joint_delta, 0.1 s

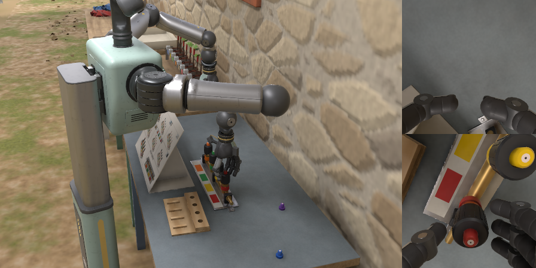R joints 89 35 -111 126 -73 -13 158, 372 -145 115, -1 -1 -100, 94 35 -1, 46, tips 0 -33 145, 23 30 146, 0 31 147, -23 30 147. L joints 111 47 -129 93 -66 13 -96, 559 345 199, 1 0 -100, 63 -77 1, 20, tips 0 20 129, 23 -102 129, 0 -18 130, -23 -102 129. Torso joints 859. Base. Camera -346 -1374 1006, 40 80 -45, 89 -45 0

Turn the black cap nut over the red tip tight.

R520497482506512506304499t500500500i500501501m500500500r500500500 L504501501501496503500501t500500500i500500500m500500500r500500500 T496 B500500500
